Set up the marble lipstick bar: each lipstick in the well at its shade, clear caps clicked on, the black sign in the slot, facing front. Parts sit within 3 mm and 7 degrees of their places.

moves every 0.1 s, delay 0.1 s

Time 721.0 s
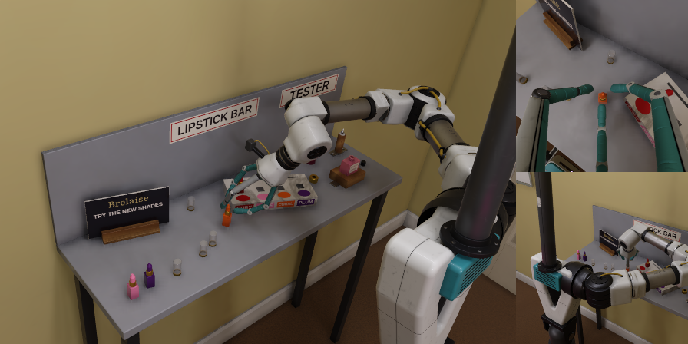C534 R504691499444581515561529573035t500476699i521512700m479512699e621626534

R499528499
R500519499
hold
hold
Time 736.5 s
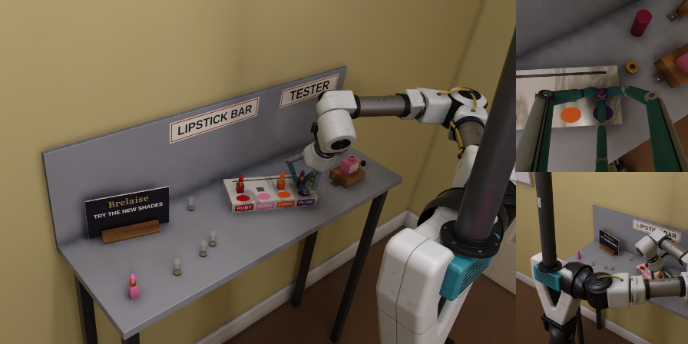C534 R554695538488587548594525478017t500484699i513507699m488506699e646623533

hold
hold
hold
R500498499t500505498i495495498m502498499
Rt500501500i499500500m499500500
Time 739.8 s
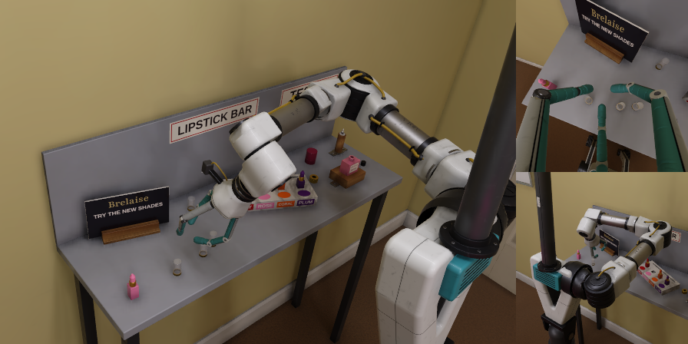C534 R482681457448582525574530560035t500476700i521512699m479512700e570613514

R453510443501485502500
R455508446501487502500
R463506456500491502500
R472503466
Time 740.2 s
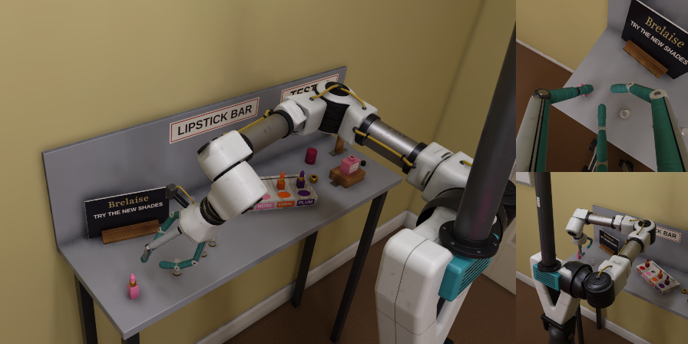C534 R465684439443580517563529572035t500476700i521512699m479512700e556616502

R484501479500497501500
hold
hold
hold
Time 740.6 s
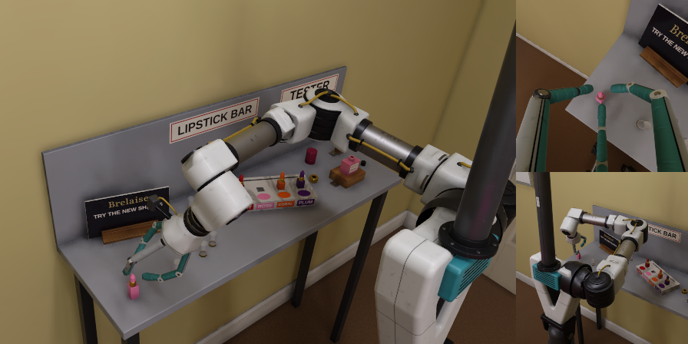C534 R460685432442580515560530574035t500476700i521512699m479512700e551618495

hold
R499501501500488500500
R498503503500474500500
R497506507500462500500
R496508508499456500500
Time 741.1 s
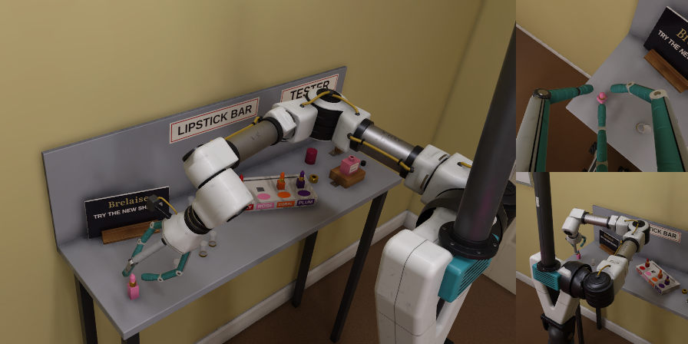C534 R459686432441580509552529580035t500476700i521512699m479512700e553619499

R495509507499453501500
R493511506499454501500
R493518505499460502500
R494526503499469502500
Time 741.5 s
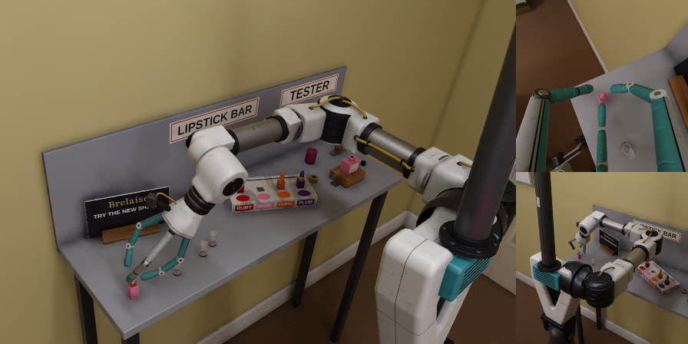C534 R458689433445581478507530595035t500476700i521512699m479512700e563629510

R497529501500481501500
R499527499
R500518498
Rt500503500i498499500m502499500
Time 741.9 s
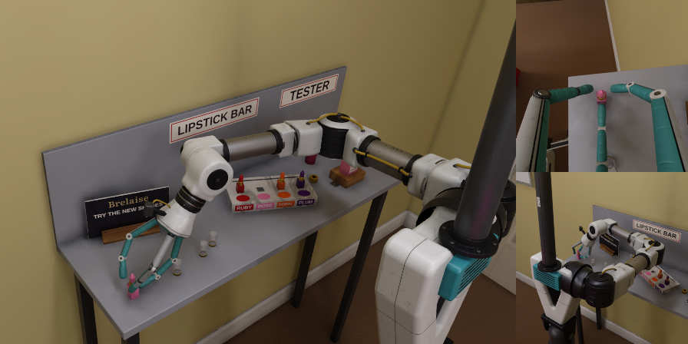C534 R457698433452580464480531593035t500476700i521512699m479512700e565640511

R500503499t500506500i496498500m505497500
Rt500506500i496498500
Rt500506500i496498500m505497500
Rt500506500i496498500m505497500
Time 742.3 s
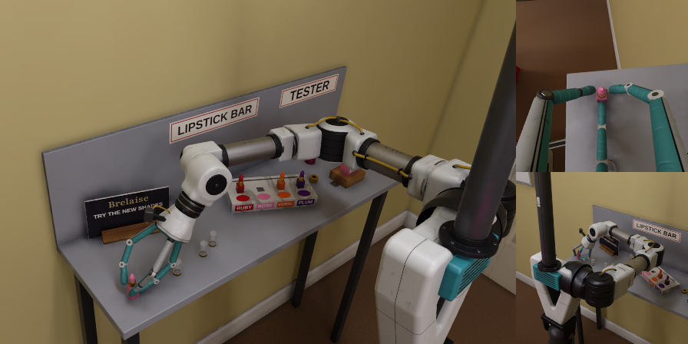C534 R457700433452580464480530593026t500481700i517510699m483510700e565642510

Rt500506500i496498500m505497500
Rt500503499i497498499m503498499
Rt500506497i492495497m508495496
Rt500510496i487492495m513493495
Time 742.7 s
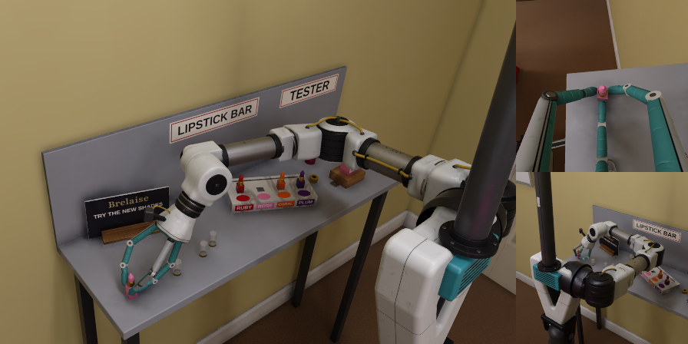C534 R457700433452580464480530593020t500485700i516509700m486508700e565642510

Rm511494495
Rm510494496
hold
Ri488492495
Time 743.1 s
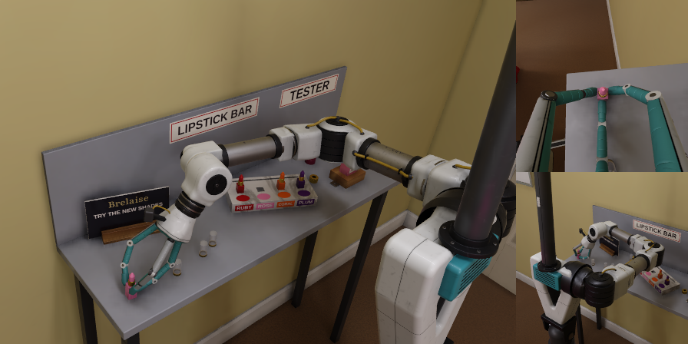C534 R457700433452580464480530593017t500486699i515509699m488507698e565641510

hold
hold
R502485502500502499500i489491496m509495497
R506471507500506497500
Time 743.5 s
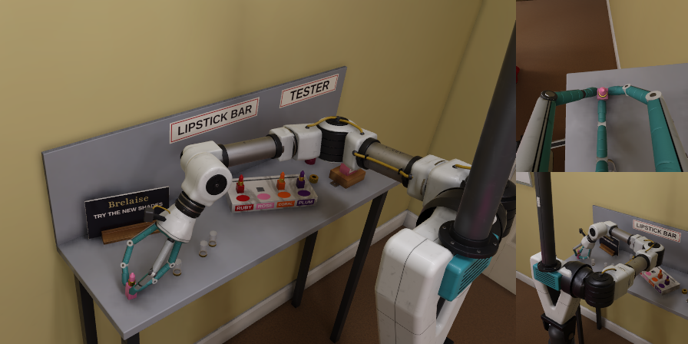C534 R457700433452580464480530593017t500486699i514509699m488507699e565641510

R516461522501514492500
R528461536502523488500
R536466549503530486500e522451519
R540473555503533486500
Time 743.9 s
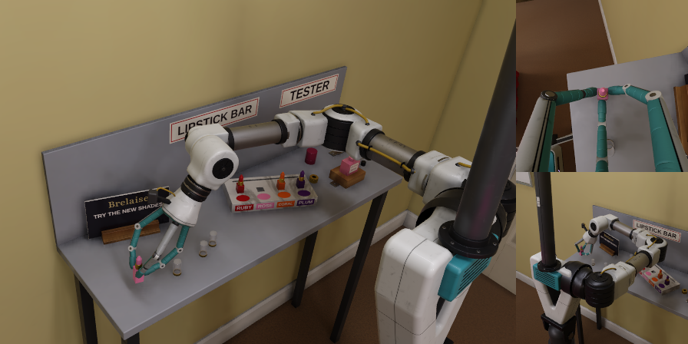C534 R462690440453583470494531595017t500486699i515509699m489507699e567632514

R542479558503534487500
R542484559503535488500
R543487560503535490500
R542490560504535492500
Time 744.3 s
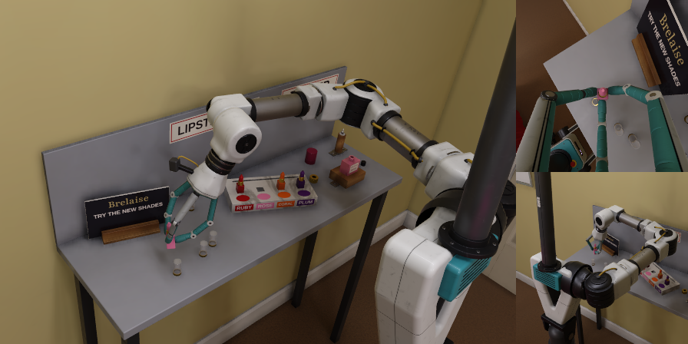C534 R476683460459590490534526590017t500486699i515509699m489507699e577619520

R543492560504536494500i489490495m508496497
R543494560504536495500e535480513
R543496560504537497500
R542498561505537498500
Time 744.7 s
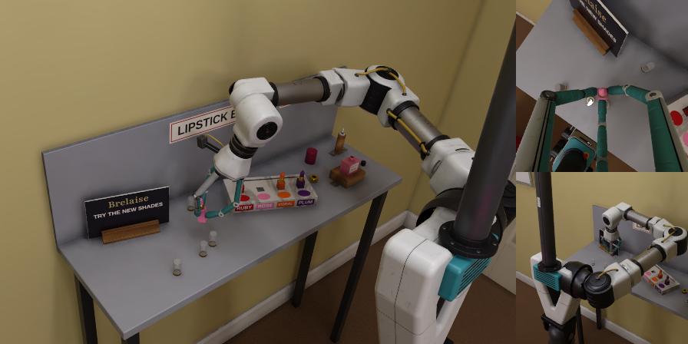C534 R491681481465593508569520570017t500486699i515508699m489507698e589611525

R542500561505537499500
R542501561505538501500m507496498
R543504561505538503500
R542507560506539504500e534499509
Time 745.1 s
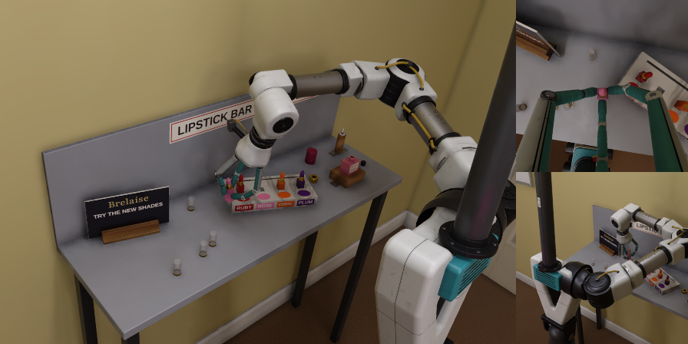C534 R506681503473593526592516535017t500486699i515508699m489507699e601608529

R540511557506539505500e529502507
R536515552507537506500e524504506
R527519538505528505500t501508497i490492496m504497498
R517521523503517503500t501506498i492493497m502498499
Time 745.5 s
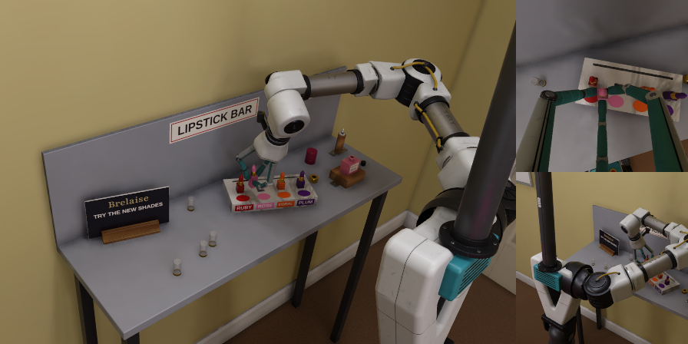C534 R520684523483590541598521494017t500486699i515508699m489507699e612608531

R508515510t501507498
R503508503i491492496
hold
R500500499501500500500
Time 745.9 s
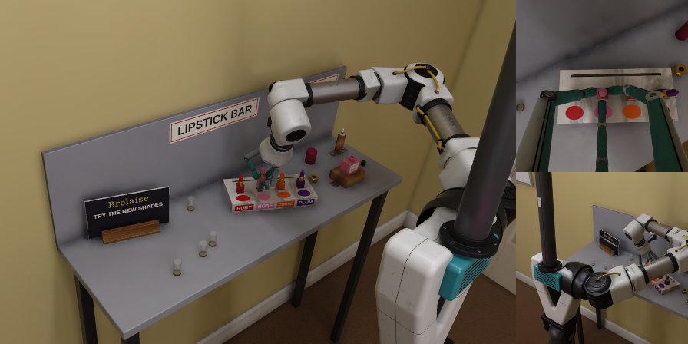C534 R525690530487588546595524480017t500486699i515509699m488507699e614611532

hold
hold
hold
R500499498501499500500
R501501497502499501500
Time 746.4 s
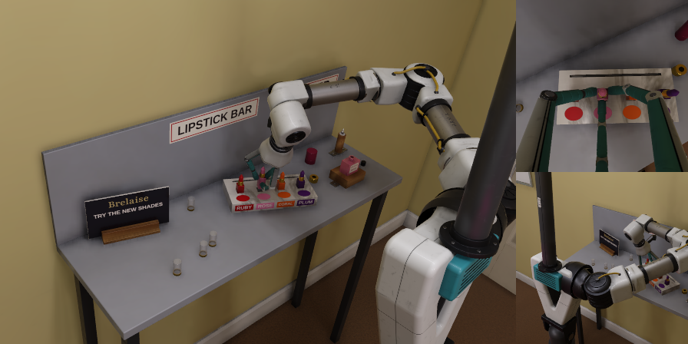C534 R525690530487588546595524481017t500486699i515508699m488507699e614611532

R501503496502498501500
R501505497
R500505498501499500500
R500505498
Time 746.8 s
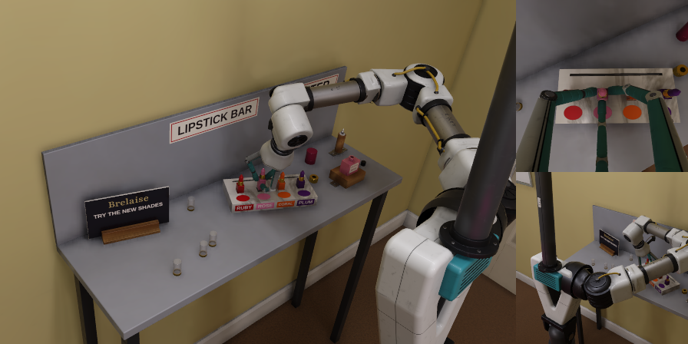C534 R525691530486587548595525483017t500486699i515508699m488507699e614611532

R499505498
R500505498
R500505499
R500505499
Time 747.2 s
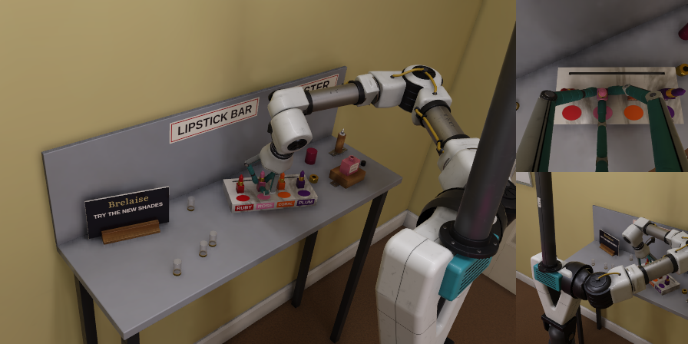C534 R525693530486587548595525483017t500486699i515508699m488507699e613612532

R500504499
hold
hold
hold
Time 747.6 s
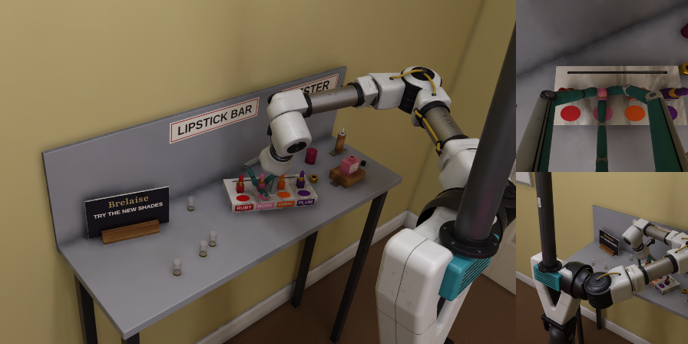C534 R525695530486587548595525483017t500486699i515508699m488507699e613613532

hold
Rt500504499i496496498m501499500
R500498498t500499500i500500501m500500501
R500497498i501500500m499500500
Rt500498500i501500500m498501500
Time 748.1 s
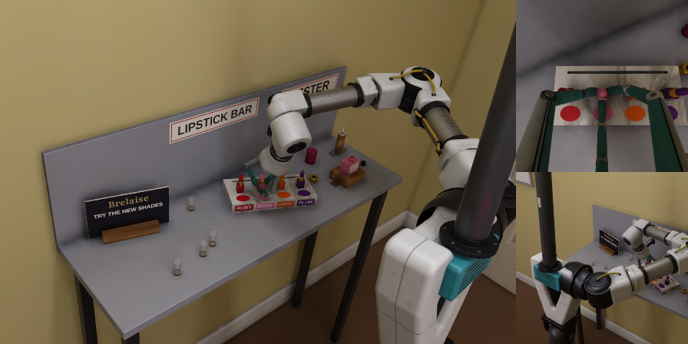C534 R525695530486587548595525483019t500485699i516509699m488507699e613613532

R500496499i501501499m498501499
R500495499t500497500i502501500m497502500
R500492499t500493500i506503500m494504500
R500488498i504502500m494504500
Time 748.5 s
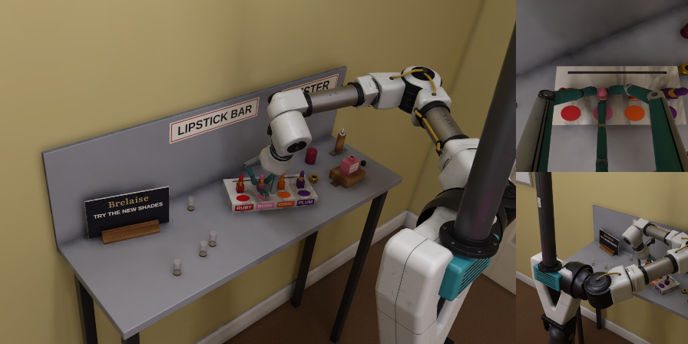C534 R525694530486587548595525483024t500482699i517510699m485508699e613613532

R499476498i502501500
R496464496500498500500t500499500m498501500
R484460491502490501500
R471466484503481502500e496485496
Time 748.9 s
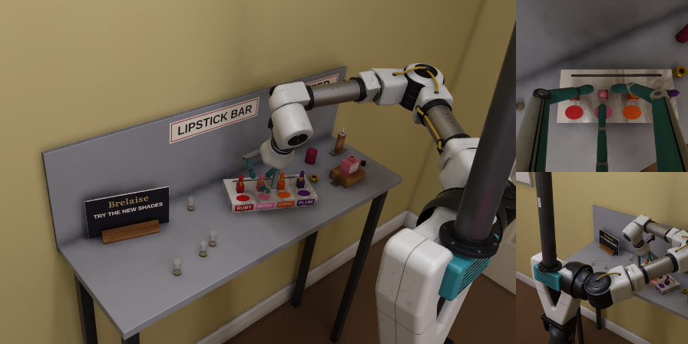C534 R524688530485587548595525483035t500476699i521512699m479512699e614610532

R455482477504473503500e487493496
R446497472504470503500e479502496
R441511470504469503500e473510496
R439518470504470504500e472514496
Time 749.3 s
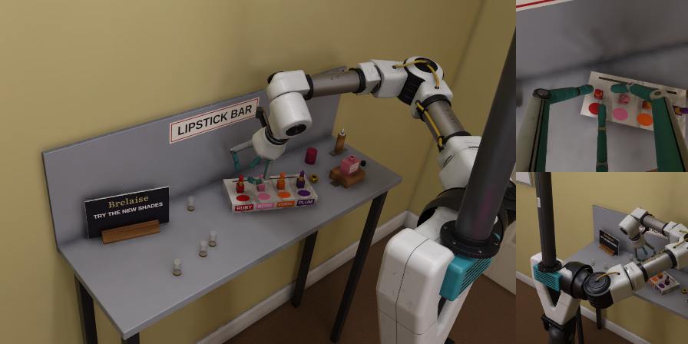C534 R511681524472584545596527509035t500476699i521512699m479512699e610607531

R441522471504471504500
R444522472504474504500
R454518477503480503500
R465512482502487502500
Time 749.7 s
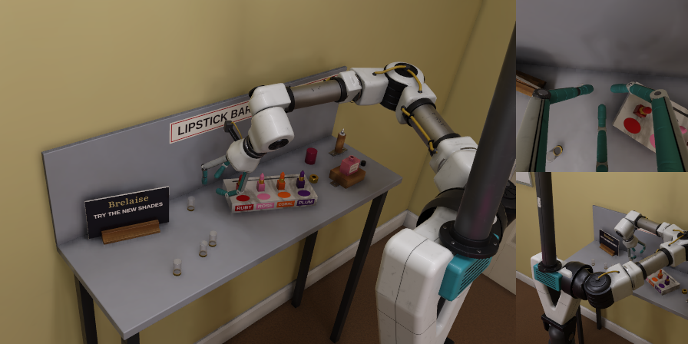C534 R490687514455581537587529540035t500476699i521512699m479512699e599611529

R479505489501493502500
hold
hold
hold
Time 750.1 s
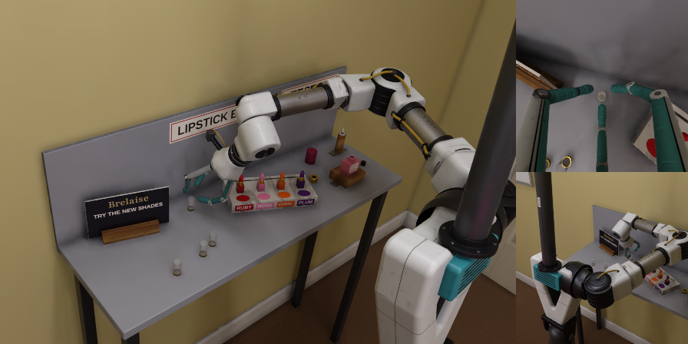C534 R481690510450580533581530551035t500476699i521512699m479512699e594614527

hold
R498511501
R496522502500499500500
R496528502
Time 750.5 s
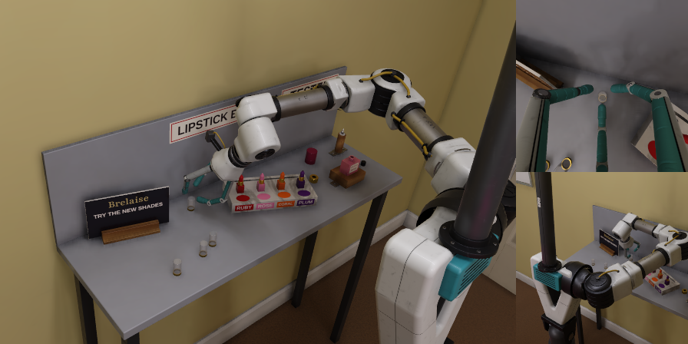C534 R480692510449580533581530551035t500476699i521512699m479512699e594615528

R498525501
R499516499
R500508498
hold
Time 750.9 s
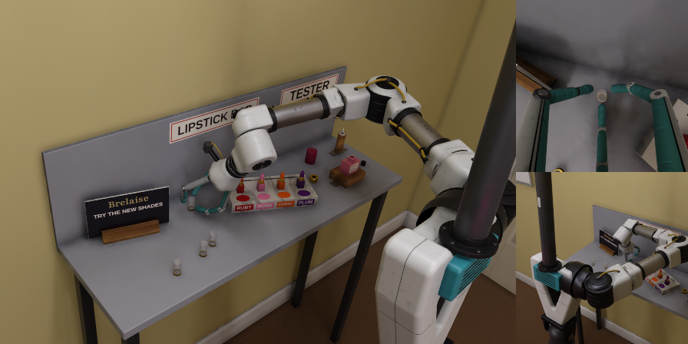C534 R479700511449580532580530552035t500476699i521512699m479512699e593620528

Rt500503500i498499500m501499500
Rt500505500i496498500m503498500
Rt500505500
Rt500505500i496498500m503498500
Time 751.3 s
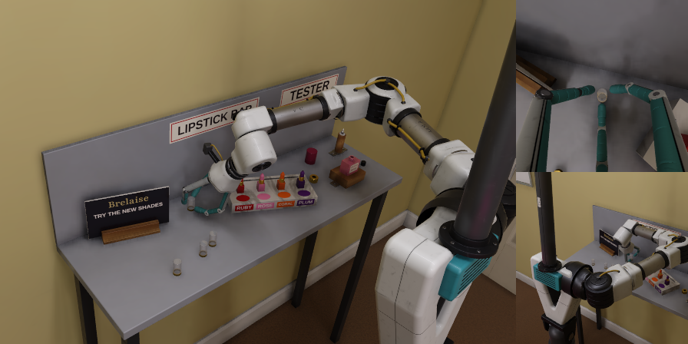C534 R479700511449580532580530552029t500480699i518511699m481511699e592620528

Rt500505500i496498500m503498500
Rt500505500i496498500m503498500
Rt500505500i496498500m503498500
Rt500500499i501500500m503498501
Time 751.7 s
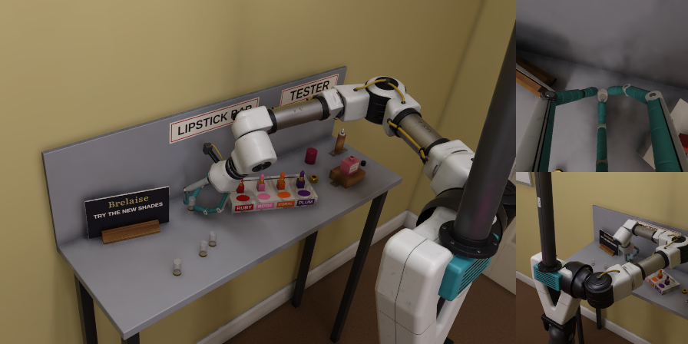C534 R479700511449580532580531552020t500486700i515509700m484509699e592620528

Rt500502499i497498499m502499500
Rt500507498i492495497m506496498
Rt500510497i488493496m509495496
Rt500507498i491494497m507496497
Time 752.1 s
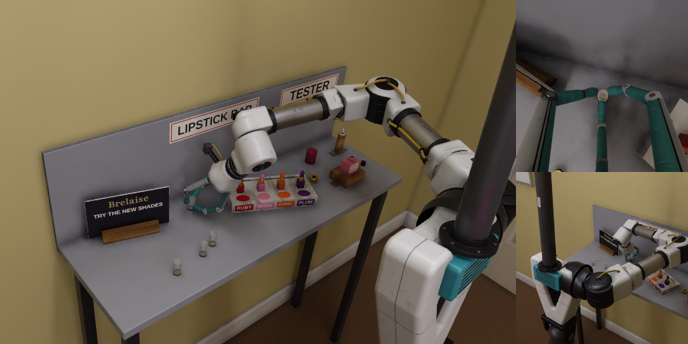C534 R479700511449580532580531552017t500487699i514509699m486508699e592620528

hold
hold
R503482500500501499500i491493496e505488501
R508464502500502499500m507497497e511479502
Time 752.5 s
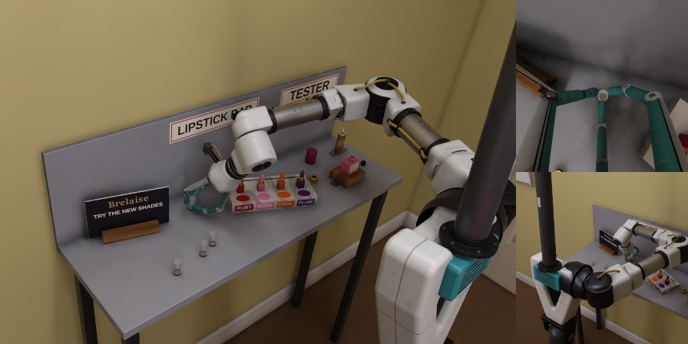C534 R479700511449580532580530551017t500487699i514509699m486508699e592620528

R522449507499504499500e524473505
R537446512498506498500t500507498i491493497m508496497e537472508
R551451519498508497500
R561460523497509496500
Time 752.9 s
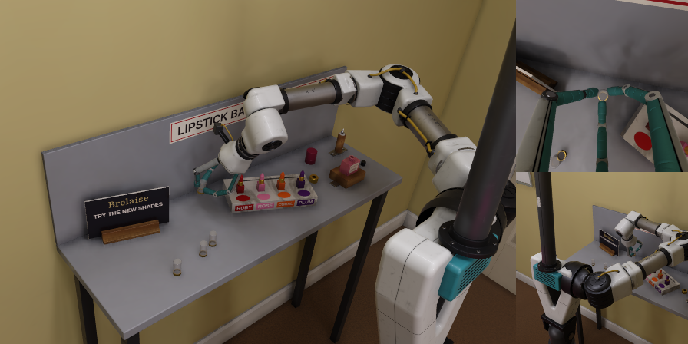C534 R487685514452581534583530547016t500487699i513508699m487508699e599612529

R567470525497510496500i490492496m508495497
R570477526497510496500t500508498i489492496m509495497
R571482526497511496500m510494497
R572487526497511495500t500509497e566501502
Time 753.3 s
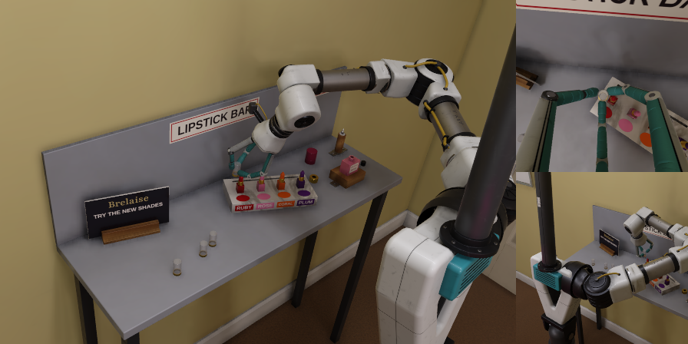C534 R510676522459584536589528537016t500487699i513508699m487508699e618607532

R572491527497511495500e568503499
R572496527497510495500e569509496
R571500527497510496500e568511492
R568504525497510496500
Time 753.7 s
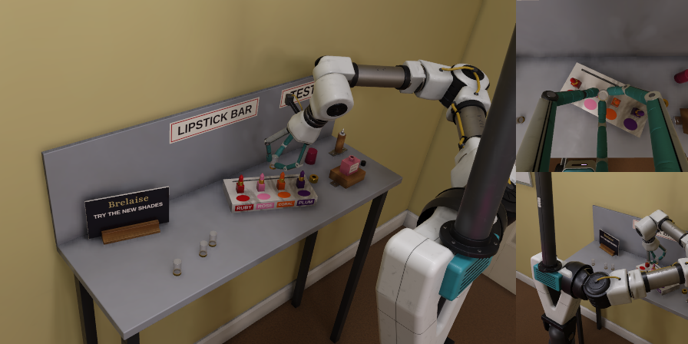C534 R534673532467587537593525525016t500488699i513508699m487508699e640608532

R555508520498509496500
R540510514
R522508507499504498500
hold
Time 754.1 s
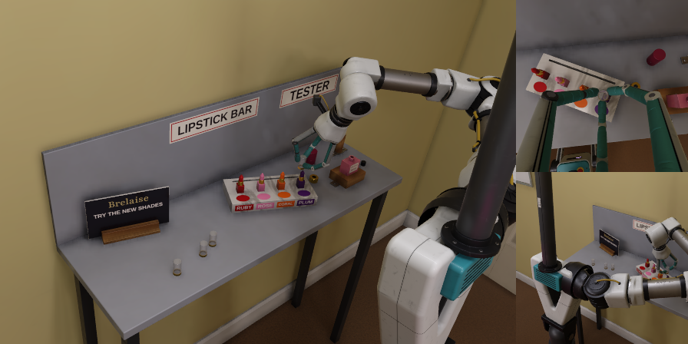C534 R553676538473589537596523516016t500488699i513508699m487508699e658612528

R503500499500501499500
R500499499
hold
hold
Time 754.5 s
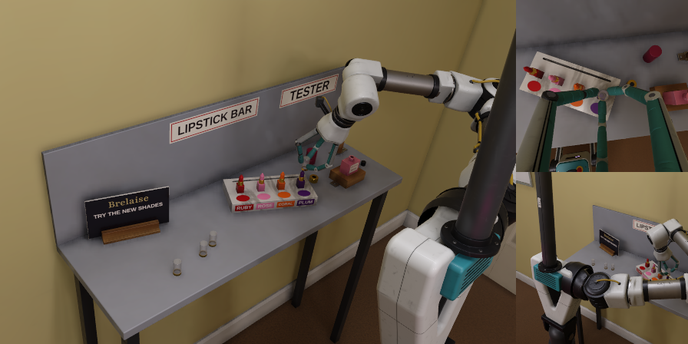C534 R554677539474589537596522514016t500488699i513508699m487508699e660613528

hold
R498501498499500499500t500511496i485489494m513492494
R497504499t500519492i475483488m523486489
R497507499499500499500t500525489i468479483m530482484
R498510499i467480483
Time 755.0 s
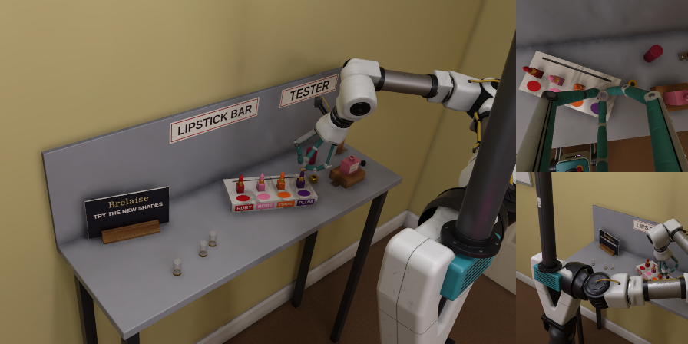C534 R554678539475590536597521514014t500489698i513508699m488508698e659613528

R500512498
R500515498t500523491i467479483m529481485
R500515498
R500515499
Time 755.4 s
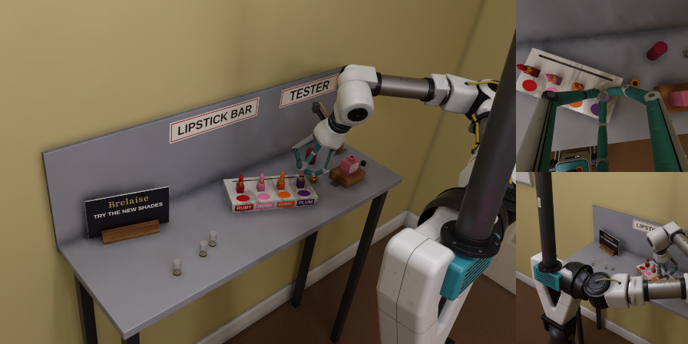C534 R553683539475590536597521514013t500490698i513508699m489508698e658615529

R500512499
R500511499
R501509498
R501509498
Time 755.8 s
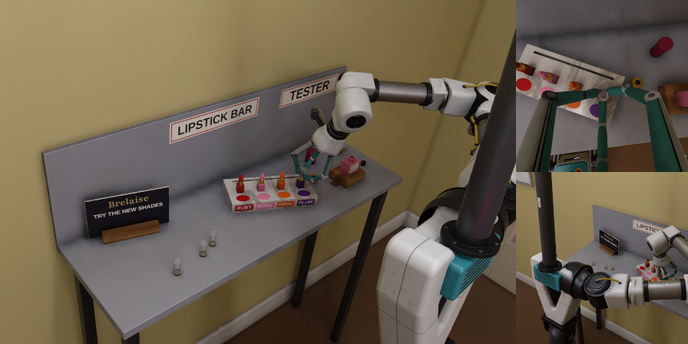C534 R553687539475590536597521514013t500489698i513507699m489508698e658616529

R501511498
R501512498i466481482m527482486
R501512499i465483483m525482488
Rt500526489i466483483m527483487
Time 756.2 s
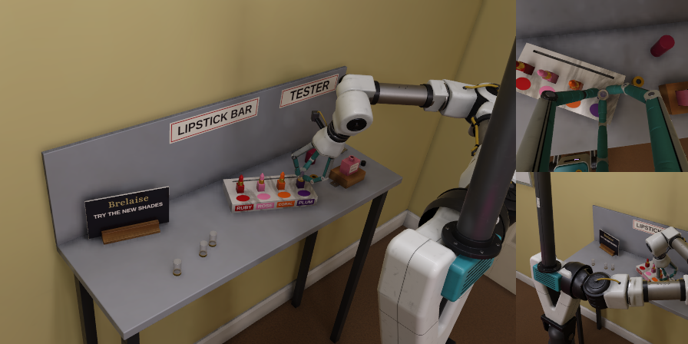C534 R554688538474589537597522514013t500488698i515505699m491507696e658617529

hold
hold
hold
R500505501t500519493i471487489m517488493
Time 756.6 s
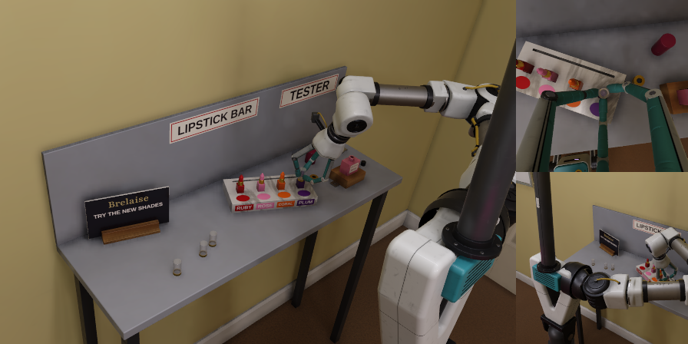C534 R554688538474589537597522514012t500489698i518505699m494506694e659617529

R499502502t500506498i490495497m506496498
R499499502t500499500i501500500m499500500
R499497501t500499500i501501500m499501500
R500495500t500499500i501501500m499501500
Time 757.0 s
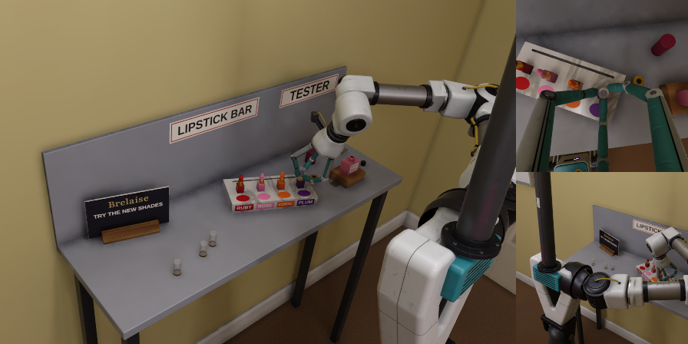C534 R554688538475590536597521514016t500487698i520506699m493506695e659617529

R500493499t500499500i501501500m498501501
R500491499t500493500i504503499m493503501
R500489498t500491501i503505500m490504503
R500487498i501504500m491504503
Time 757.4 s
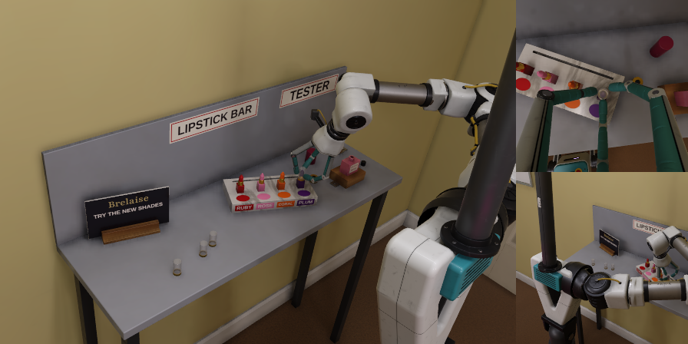C534 R554687539475590536597521514025t500482698i522508699m488509696e659617529

R498485497t500496501i498502501m494502503
R492481490501497501500i498501500e497492500
R484480480501494502500m498500501e491489501
R473485467502491503500e479489504
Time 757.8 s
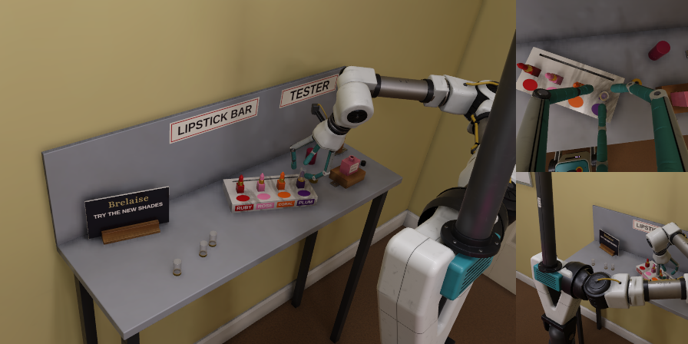C534 R552682538474590536596522516035t500476699i521512700m480512699e658615529

R463493455503488503500e467488506
R456501448503487504500
R453506445503487504500
R453508444503487504500
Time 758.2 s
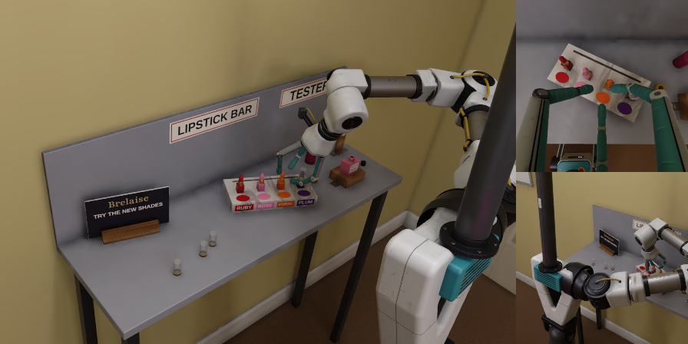C534 R539680524466587535593524529035t500476699i521512699m479512699e648611531

R454511443502487504500
R454513444502487504500
R454514445502488504500e440498497
R453514445502488504500
